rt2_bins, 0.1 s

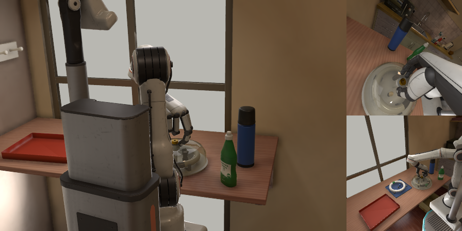R 410 115 869, -1 -1 -100, -16 -99 1, 46, tips 21 33 177, 34 100 178, 9 100 178, -14 57 94, -31 56 85. Base. Camera -859 -525 1433, 85 43 -31, 44 -90 -3

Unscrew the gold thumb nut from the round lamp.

0 128 128 128 128 128 128 181 128 132 128 128 125 128 128 124 128 128 128 128 128 128 128 128 128 128
